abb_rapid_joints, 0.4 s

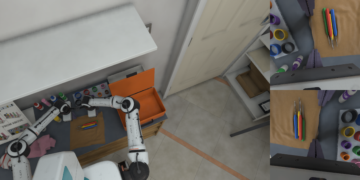R joints 93 18 -118 77 99 -65 -22, 516 -101 18, 0 0 -100, 98 -20 0, 2. L joints 85 9 -106 61 95 -72 -49, 549 53 18, 0 -1 -100, -98 19 0, 2. Torso joints 353. Base. Camera 63 -234 1281, 38 -15 -91, -38 -93 -1
T_ROB_R: MoveAbsJ [92.8,17.7,-117.7,77.2,99.3,-64.6,-21.9], vmax, fine, tool0;
T_ROB_R: g_MoveTo 2.2;
T_ROB_L: MoveAbsJ [85.0,8.7,-106.4,60.6,94.6,-72.3,-49.1], vmax, fine, tool0;
T_ROB_L: g_MoveTo 2.2;
Set_torso [352.8];
Set_base [0.0,0.0,0.0];

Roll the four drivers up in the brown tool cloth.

T_ROB_R: MoveAbsJ [94.8,18.6,-118.4,81.7,96.9,-63.8,-18.5], vmax, fine, tool0;
T_ROB_R: g_MoveTo 3.1;
T_ROB_L: MoveAbsJ [87.0,11.6,-106.8,67.8,92.5,-71.0,-44.0], vmax, fine, tool0;
T_ROB_L: g_MoveTo 3.0;
Set_base [-0.1,0.0,0.0];
